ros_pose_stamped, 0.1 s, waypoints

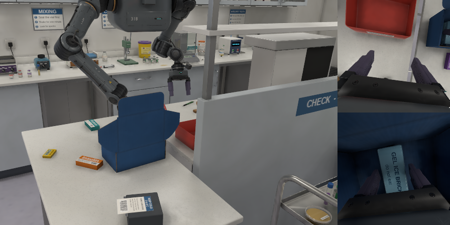R 418 -208 41, 34 4 -94, 10 -99 0, 72. L 236 129 225, 37 -6 -93, 0 -100 7, 94. Base. Camera 1613 -672 725, -82 44 -36, 46 89 3
right_pose: {position: {x: 0.4183, y: -0.2085, z: 0.0406}, orientation: {x: -0.983, y: -0.049, z: -0.174, w: 0.010}}
right_gripper: {position: 0.0723}
left_pose: {position: {x: 0.2363, y: 0.1289, z: 0.2249}, orientation: {x: 0.982, y: 0.007, z: 0.187, w: 0.034}}
left_gripper: {position: 0.0940}
base: {forward: 0.0000, left: 0.0000, turn_left: 0.000}

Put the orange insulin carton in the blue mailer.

right_pose: {position: {x: 0.4183, y: -0.2085, z: 0.0739}, orientation: {x: -0.983, y: -0.046, z: -0.175, w: 0.009}}
